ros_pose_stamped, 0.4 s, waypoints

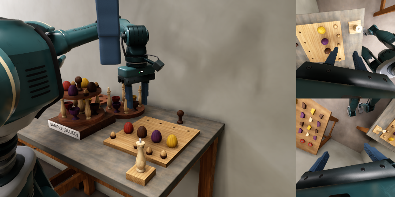R 297 -291 456, 0 0 -100, 0 100 0, 110. L 364 122 226, 0 1 -100, -87 -50 0, 47. Base. Camera 303 -603 492, 12 94 -33, 99 -13 -1
right_pose: {position: {x: 0.2975, y: -0.2913, z: 0.4559}, orientation: {x: 0.001, y: 1.000, z: 0.000, w: 0.001}}
right_gripper: {position: 0.1100}
left_pose: {position: {x: 0.3636, y: 0.1217, z: 0.2257}, orientation: {x: -0.866, y: 0.500, z: 0.003, w: 0.002}}
left_gripper: {position: 0.0466}
base: {forward: 0.0000, left: 0.0000, turn_left: 0.000}

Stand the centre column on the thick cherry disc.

right_pose: {position: {x: 0.2975, y: -0.2912, z: 0.4559}, orientation: {x: 0.001, y: 1.000, z: 0.000, w: 0.000}}
left_pose: {position: {x: 0.3673, y: 0.0464, z: 0.1938}, orientation: {x: -0.866, y: 0.500, z: 0.000, w: 0.001}}
